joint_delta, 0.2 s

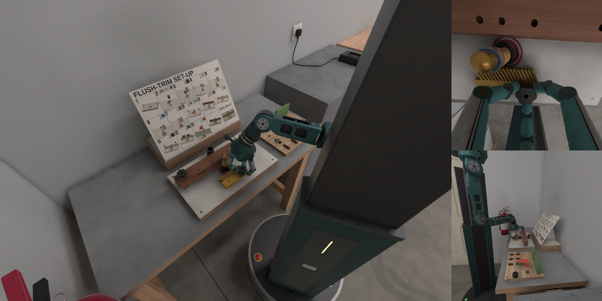R joints -92 -4 101 22 -62 145, 30 331 45, -1 0 -100, 55 -84 0, 28, tips 0 -23 152, 18 11 151, -20 12 152. Torso joints 828. Base. Camera -475 179 709, 63 28 -72, 36 -93 -5

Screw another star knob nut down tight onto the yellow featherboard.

R497501501498499501485t500520491i477487486m525485485 B500500500
